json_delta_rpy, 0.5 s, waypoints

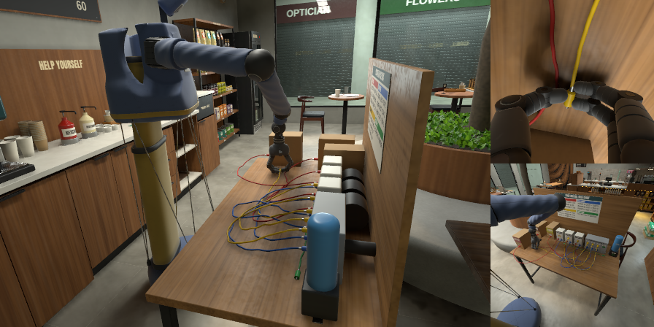R 649 -160 14, 1 7 -100, -100 3 -1, 6, tips 0 -18 158, 15 11 159, -15 10 160. Base. Camera 543 -1743 637, -5 94 -34, 100 4 -5

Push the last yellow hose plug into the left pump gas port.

{"arm": {"position": {"x": 0.6, "y": 0.3, "z": 21.6}, "rotation": {"roll": 0.0, "pitch": 0.1, "yaw": -0.1}, "grip": 0.00, "thumb": {"thumb_x": 0.0, "thumb_y": 9.7, "thumb_z": -5.4}, "index": {"index_x": 0.0, "index_y": -8.1, "index_z": -4.2}, "middle": {"middle_x": 0.0, "middle_y": -8.8, "middle_z": -5.1}}}
